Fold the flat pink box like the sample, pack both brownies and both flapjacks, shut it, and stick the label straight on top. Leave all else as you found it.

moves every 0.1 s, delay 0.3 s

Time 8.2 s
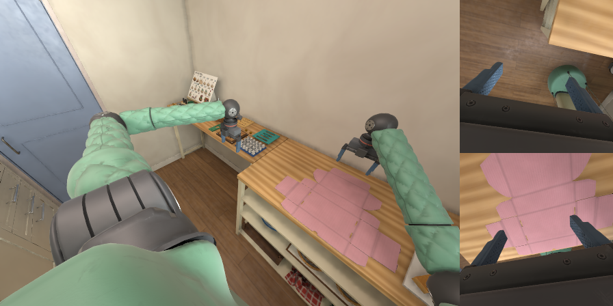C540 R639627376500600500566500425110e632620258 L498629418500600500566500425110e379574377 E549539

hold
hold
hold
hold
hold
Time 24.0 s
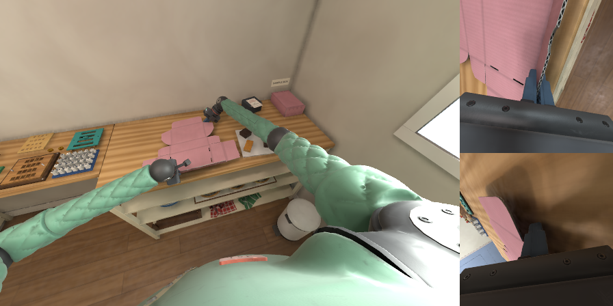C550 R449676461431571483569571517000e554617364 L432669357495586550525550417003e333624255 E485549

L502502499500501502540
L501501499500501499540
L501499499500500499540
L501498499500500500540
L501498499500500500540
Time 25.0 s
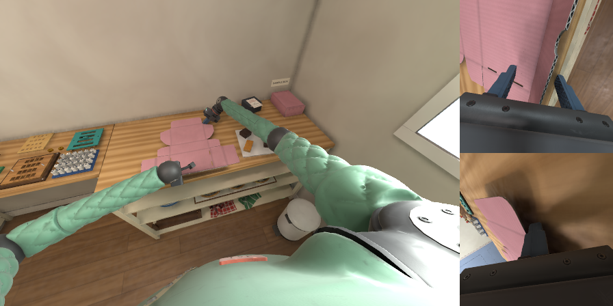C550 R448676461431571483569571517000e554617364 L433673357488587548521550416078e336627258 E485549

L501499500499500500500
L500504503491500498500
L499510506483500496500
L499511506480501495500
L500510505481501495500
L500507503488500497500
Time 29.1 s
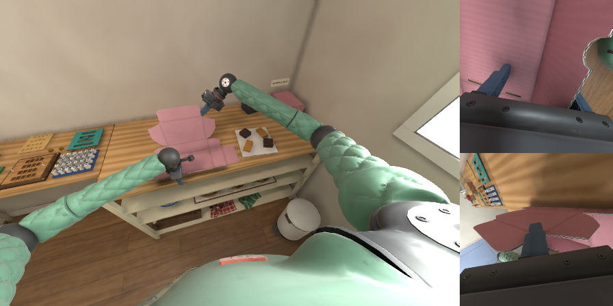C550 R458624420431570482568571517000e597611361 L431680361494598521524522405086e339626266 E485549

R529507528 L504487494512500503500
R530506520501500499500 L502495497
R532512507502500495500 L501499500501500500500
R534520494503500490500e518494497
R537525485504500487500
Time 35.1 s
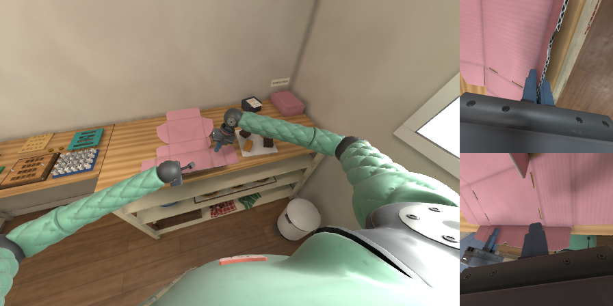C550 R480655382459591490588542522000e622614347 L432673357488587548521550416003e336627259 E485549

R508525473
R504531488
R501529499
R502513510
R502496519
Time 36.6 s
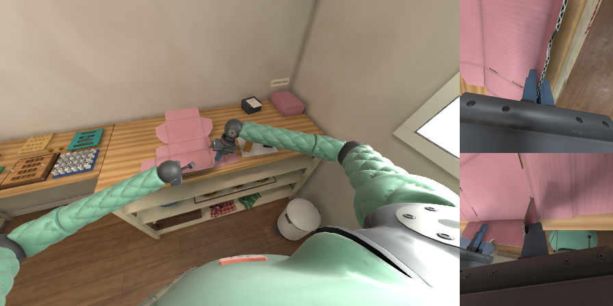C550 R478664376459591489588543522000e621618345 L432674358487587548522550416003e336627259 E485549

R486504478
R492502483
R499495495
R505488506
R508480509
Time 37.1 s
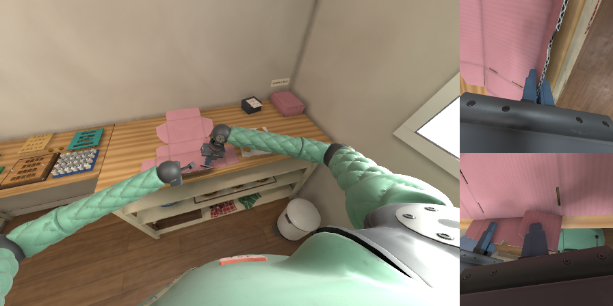C550 R466666368459591490588542522000e612623347 L432674357488587548521550416003e336627259 E485549

R509475507
R509474503e504486507
R510476501501501499500
R518485497509502494500
R528496494517503489500
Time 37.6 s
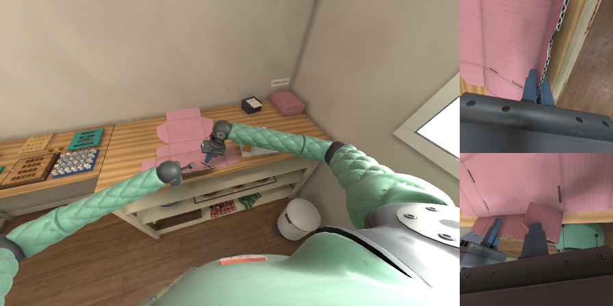C550 R467659369459591490588543522000e613621348 L432674357488587548521550416003e336627259 E485549

R534502493522504487500
R535502493523504486500
R536503495524504487500
R536507496524504489500 L500497500
R535518500524504494500e522501484 L500488500
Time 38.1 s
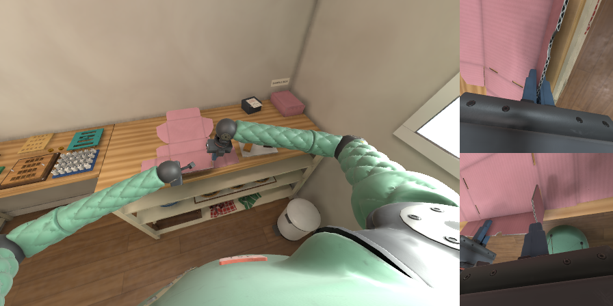C550 R479653368471595511593526525000e620613349 L432674357488587548521550416003e336627259 E485549

R534527504524502499500 L500478499
R531532506523501502500 L501473499
R527533508520500504500 L501474499
R515530510513500503500 L500483499
R505525510506500501500e502507494
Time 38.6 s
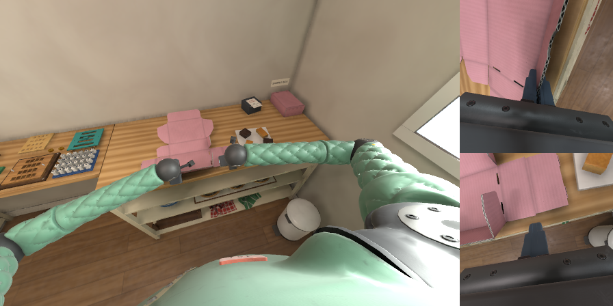C550 R498661368486584553597501524000e631613341 L432669358488587548521550416003e335626260 E485549

R499514507
hold
R499499499 L500499499
hold
hold
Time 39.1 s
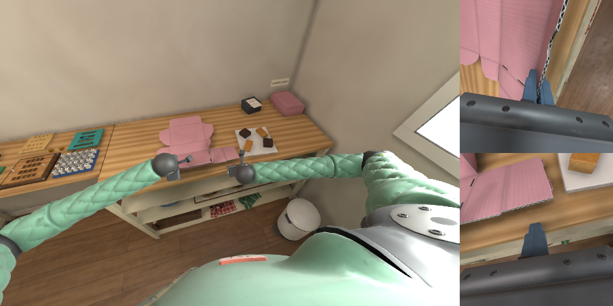C550 R504675373483571569597500524000e638617333 L431662358488587548521550416003e334624262 E485549

hold
R497498507
R495498515
R495499517
R495499515 L500500499
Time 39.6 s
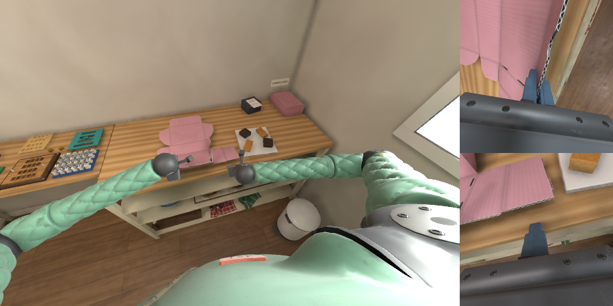C550 R504676373483571569597500524000e638617333 L432662358488587548521550416003e334624262 E485549

R497498510 L500509499e501501501
L500519499
L500523499
R501496499 L500522498
R502482500e502490505 L500515499
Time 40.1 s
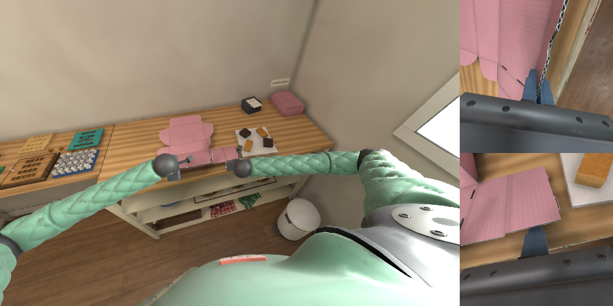C550 R502676381483571569597500524000e635617335 L432664358488587548521550416003e334624261 E485549

R502467500e503484508 L499509498
R496459499e498487511
R486459497e489494515 L499502498
R477461497e479498520
R471465497e472501522
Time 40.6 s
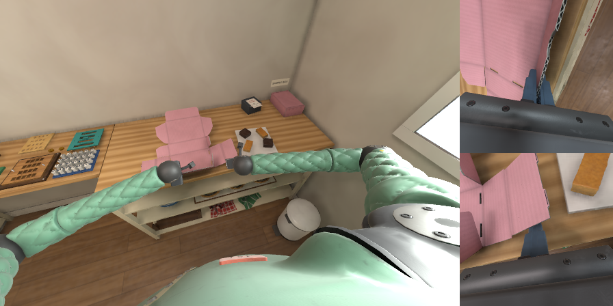C550 R503669382483571569597500524000e637613336 L432674358488586549523551417003e335627259 E485549

R466470496e465505523
R462475494e460508523
R458482493e455512522
R457489493e454514519
R459495491e455514516
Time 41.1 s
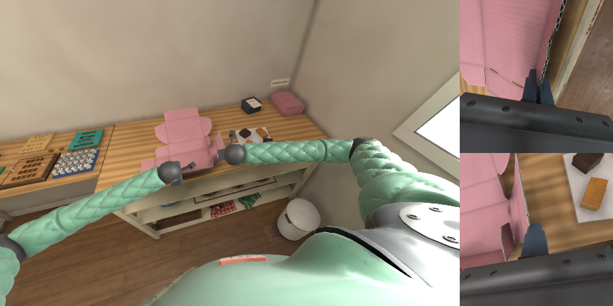C550 R491651380483571568597500524000e626612346 L432674358487586549522551417003e336627259 E485549

R468499492e465511510
R495499497e494502502
R524498501e526494492
R541500495e542490486
R541503486500499500510e541490484
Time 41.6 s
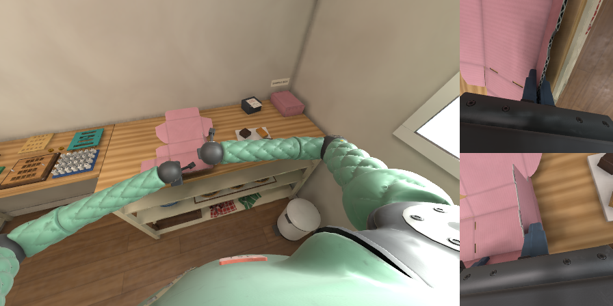C550 R471646376483571568597500524000e604618354 L432674358487586549522551417003e336627259 E485549

R531506478500493496506
R519507475500487490509
R505506479501482485500
R494505485501479483510
R488504489500478482500e488483518
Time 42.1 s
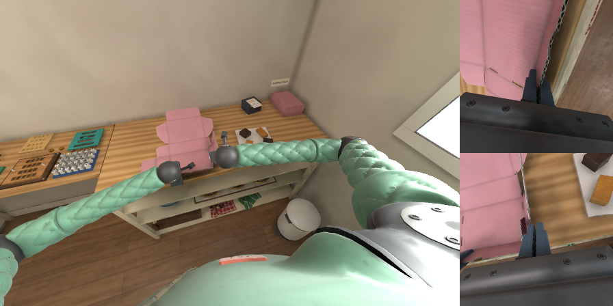C550 R486647372482571568596498528010e620614348 L432674358488586549521551416003e335627259 E485549

R486503491500477482504e484481520
R486503492500477482500e482482519
R486503491500477482505e480483519
R486502492500477482500
R486503492500477482504
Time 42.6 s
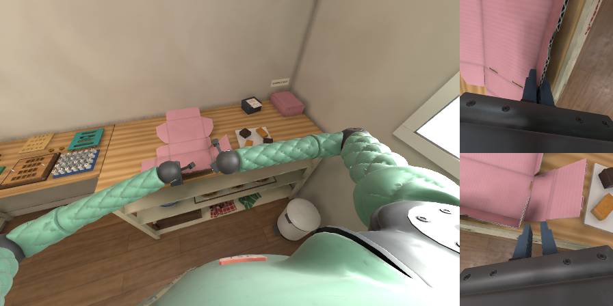C550 R484651364480576562574471561016e619606354 L432674358488586549521550416003e336627259 E485549

R487503492501477482500
R487503491501477482505
R487503492500477482500e473480518
R484505493500478482500e469480519
R479512497500482485500
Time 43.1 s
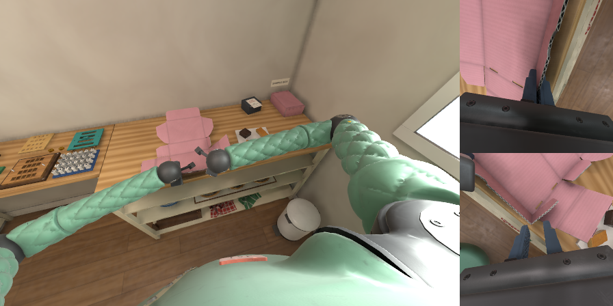C550 R477653360482582554528452583025e607598363 L432674358488586549521550416003e336627259 E485549

R474519501500486489500
R479526508500491493500
R488530514500497498494
R495530516e496512497
R498528515500500501475e497508498
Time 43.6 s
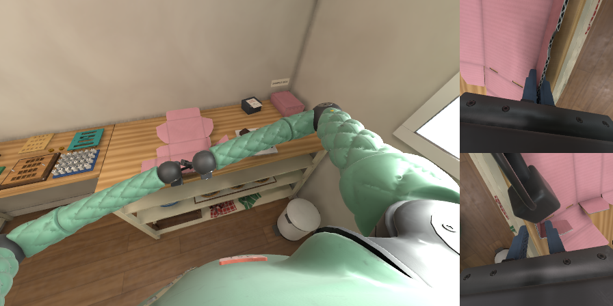C550 R467659358487586549483450585030e591592372 L432674358488586549521550416003e336627259 E485549

R499516509e498505499
Re499503499
hold
hold
hold
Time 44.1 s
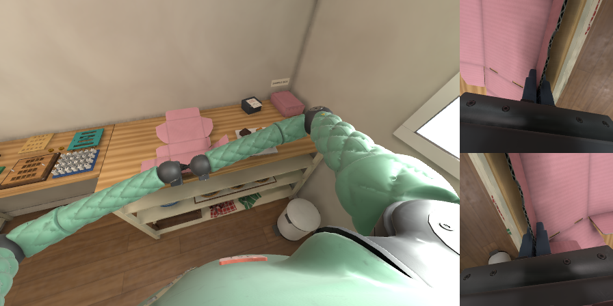C550 R462673365488586549479450584003e587596371 L432674358488586549522550416003e336627259 E485549

L501499500500500500500
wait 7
L501499499500500500521
hold
hold
hold
hold
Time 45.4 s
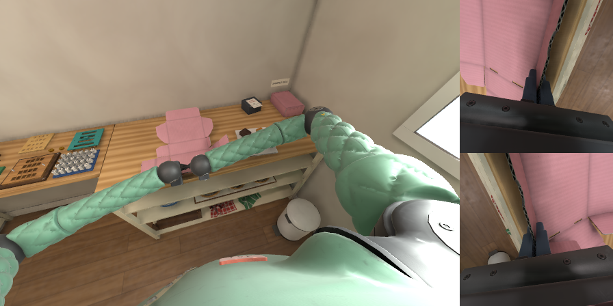C550 R462673365487586549479450584002e587596371 L432674358488586549522551417003e336627259 E485549

hold
L501495498
L503485491499500501500
L504473484
L503465481499499499500
L497463481498496497493
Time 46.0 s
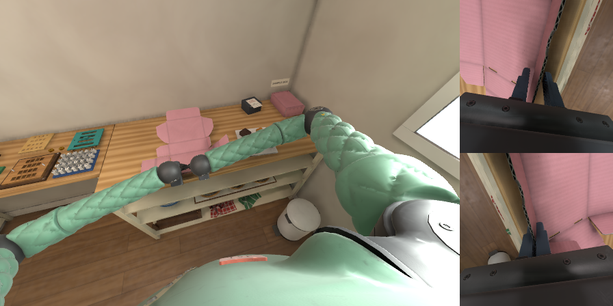C550 R462673365488586549479450584002e587596371 L432673358488586549522550416024e336627259 E485549

L481468488496488493500
L465475497493481489488
L460481504491478486500
L461484509491478486500
L467489515492478486500e493491494
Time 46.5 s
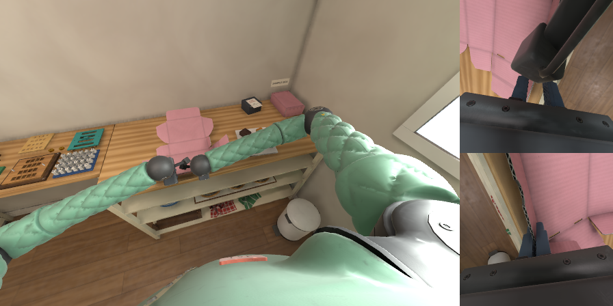C550 R462673365488586549479450584002e587596371 L429657350488589545531546417021e331622257 E485549

L472493521492477486497e498496501
L475496526491477486500
L477498529491477486500
L479499530492477486500
L479500530492477486500
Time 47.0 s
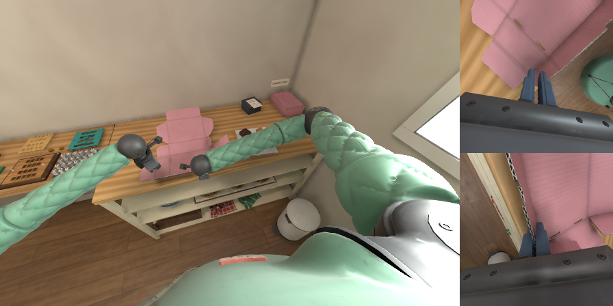C550 R462673366488586549479450584002e587596371 L410650356498596527572520433007e326616251 E485549

L479500530492478486500
L480499531492478486493
L480498532491477486500
L480499532492477486500
L479501534492477486500
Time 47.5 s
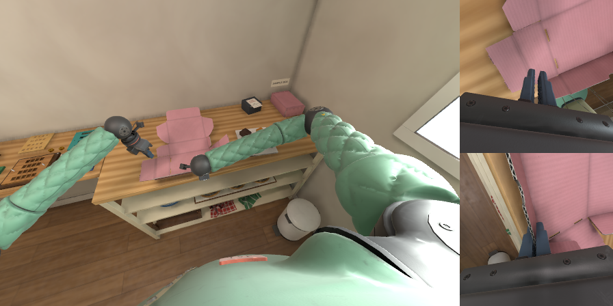C550 R463673365488586549479450584002e587596371 L398651372516598514594489468007e330619255 E485549

L480505536492479488500
L484513538495485491500
L489521539497490494500
L493525535
L497522527
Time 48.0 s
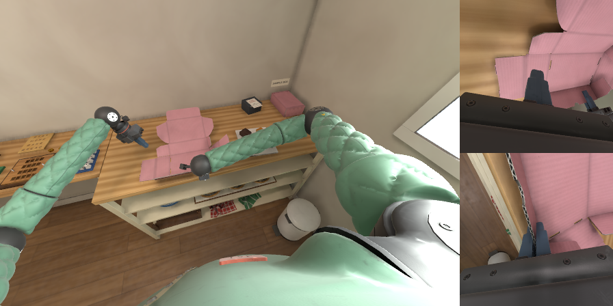C550 R463673365487586549479450584002e587596371 L387651388535593509593464509000e336624264 E485549

L499512514
hold
hold
hold
hold
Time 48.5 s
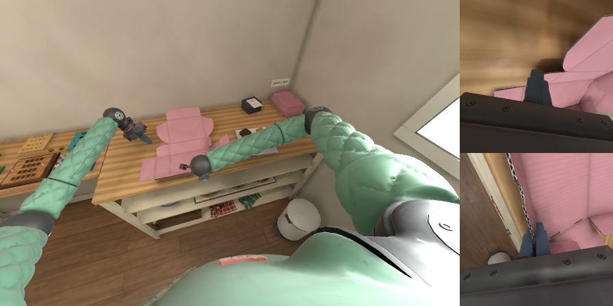C550 R463673365488586549479450584002e587596370 L382663406542590509588457522000e344626275 E485549

hold
L502498500
L503498500
hold
hold
L502500500
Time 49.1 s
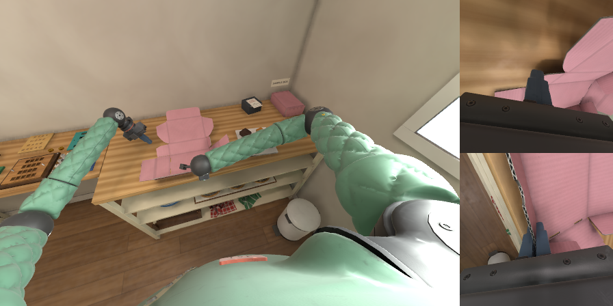C550 R463673365487586549479449584003e587596371 L382663406541591510588458521000e344626275 E485549

L506511502
L511523505
L517526505
L520519501500499500500
L516504491e503504500
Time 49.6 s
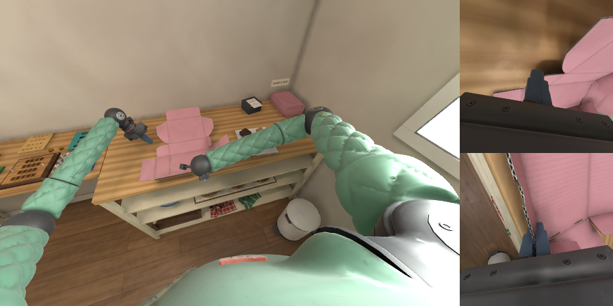C550 R463673365487586549479449584003e587596371 L383665407541591510588458521000e345627276 E485549

L510489482
L507480479
L513481479
L521484482
L526487486
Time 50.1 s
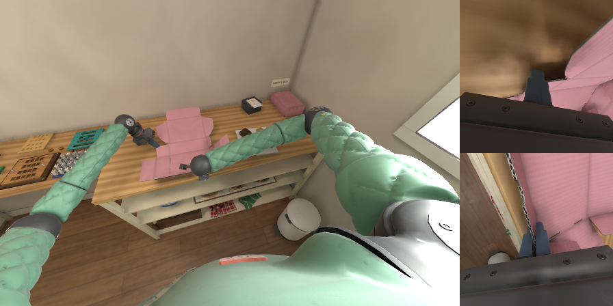C550 R462673365487586549479450584003e587596370 L390671404541591511588458522000e347630274 E485549

L530490492
L532494497
L531500503
L530504507
L527509510
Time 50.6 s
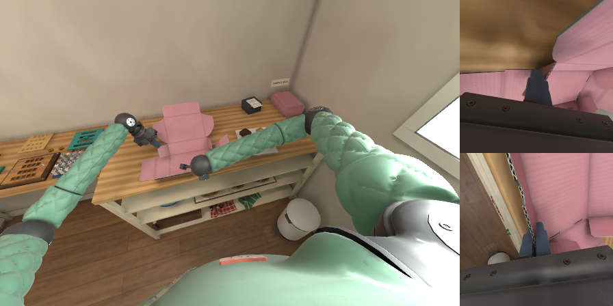C550 R463673365487586549479449584002e587596371 L401663397541591511588458522000e345631270 E485549

L524513512
L519514510
L512511505
L502496494
L493481482
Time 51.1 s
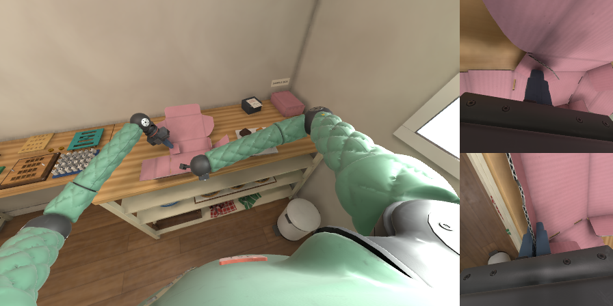C550 R462673365488586549479449584003e587596371 L415667401541591510588458522000e353635277 E485549

L487475469
L487477460
L488481455
L489483451
L490485449e476492464
